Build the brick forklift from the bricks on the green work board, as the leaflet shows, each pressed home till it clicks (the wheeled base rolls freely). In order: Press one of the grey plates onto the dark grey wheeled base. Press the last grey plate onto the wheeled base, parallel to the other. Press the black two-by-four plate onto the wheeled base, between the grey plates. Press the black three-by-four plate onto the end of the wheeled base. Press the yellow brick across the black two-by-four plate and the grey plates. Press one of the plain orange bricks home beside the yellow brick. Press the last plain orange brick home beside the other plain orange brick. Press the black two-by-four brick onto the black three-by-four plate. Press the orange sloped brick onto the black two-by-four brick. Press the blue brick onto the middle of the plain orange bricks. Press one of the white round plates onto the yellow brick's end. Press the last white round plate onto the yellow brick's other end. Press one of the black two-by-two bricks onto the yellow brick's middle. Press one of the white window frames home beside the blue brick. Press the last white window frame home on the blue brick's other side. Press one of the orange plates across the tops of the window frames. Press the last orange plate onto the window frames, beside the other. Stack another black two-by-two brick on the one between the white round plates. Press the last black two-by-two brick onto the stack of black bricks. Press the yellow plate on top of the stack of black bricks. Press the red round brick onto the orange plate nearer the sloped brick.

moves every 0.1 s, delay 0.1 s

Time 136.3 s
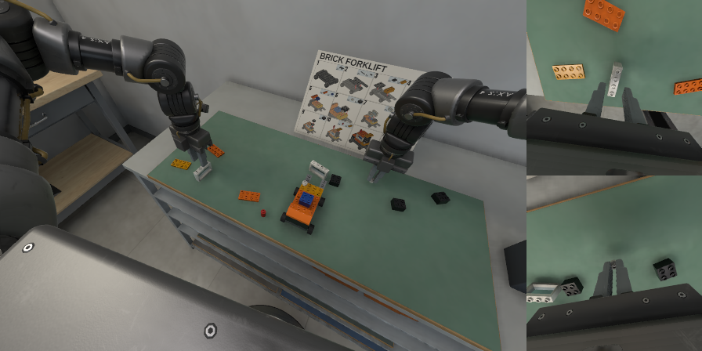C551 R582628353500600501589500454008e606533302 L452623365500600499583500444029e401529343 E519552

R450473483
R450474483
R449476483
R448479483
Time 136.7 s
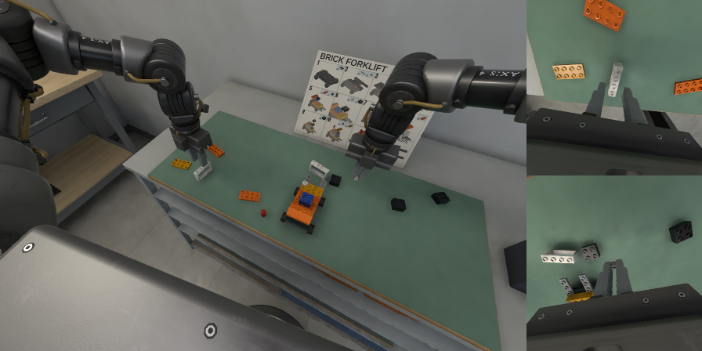C551 R563618347500600501589500454008e600527303 L452623365500600499583500444029e401529343 E519552

R450485483e473488507
R454492485
R466501489
R478506493
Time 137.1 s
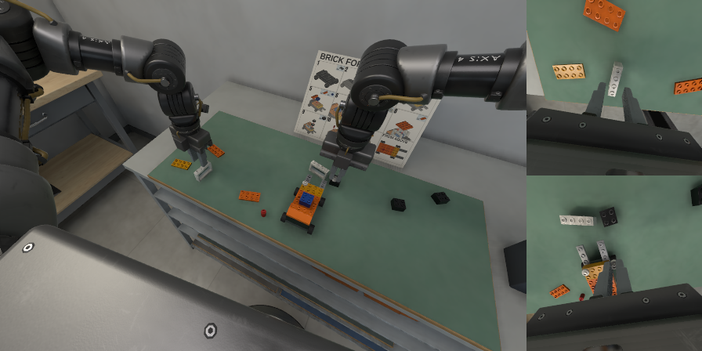C551 R547614341500600500589500454008e591524305 L452624365500600499583500444029e401529343 E519552

R490507496
hold
hold
hold
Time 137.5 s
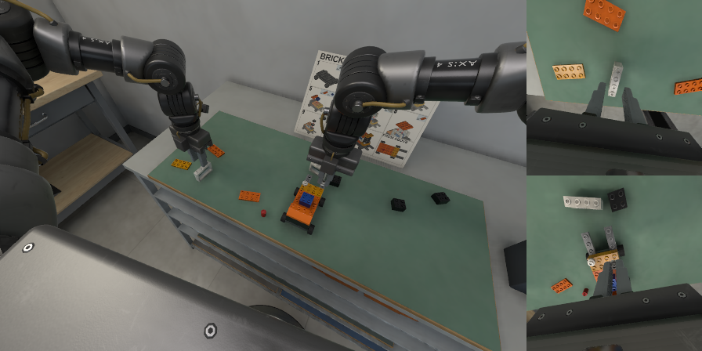C551 R543616340500600500589500454008e589525306 L452624365500600499583500444029e401529343 E519552

R501506500
R501513500
R501516500
R501513501
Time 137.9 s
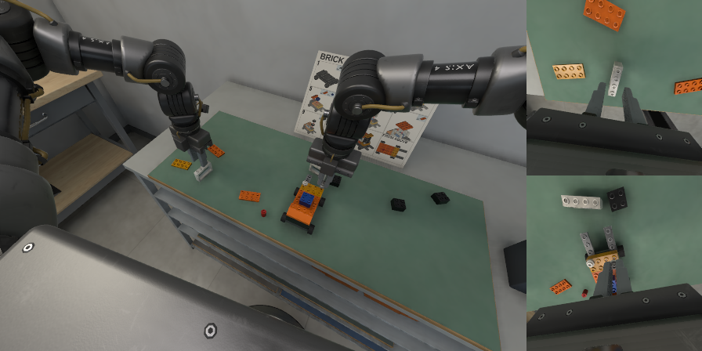C551 R543619340500600500589500454008e589528307 L452624365500600499583500444029e401529343 E519552

R500510500
R500508500
hold
R500502500
